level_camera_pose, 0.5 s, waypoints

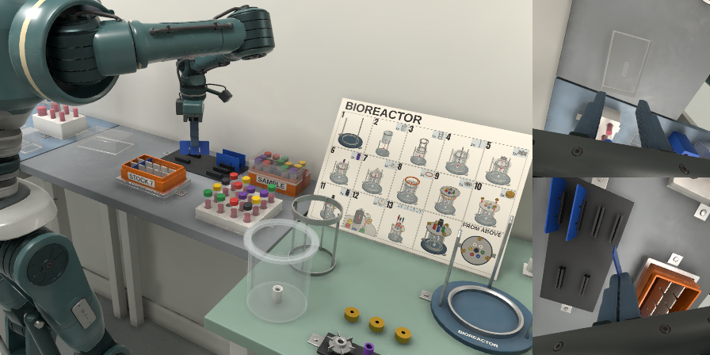R -169 471 1156, 0 100 1, 7 1 -100, 1. L -480 376 1356, 0 100 0, -35 0 -94, 40. Base. Camera 578, 2 44 90, 100 -5 0
R458618539500600501507501400001 L380594589500600500465500406040 B500500500

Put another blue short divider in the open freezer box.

R438618531500600500566500425000
